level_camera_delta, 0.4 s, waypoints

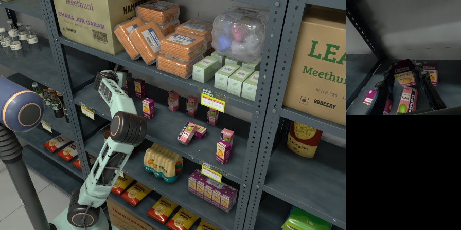R -241 755 1347, 13 39 91, 98 7 -17, 41. Base. Camera 2021, -1 59 80, 100 1 0

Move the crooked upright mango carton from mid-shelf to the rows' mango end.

R483520568488534500498 B500500500
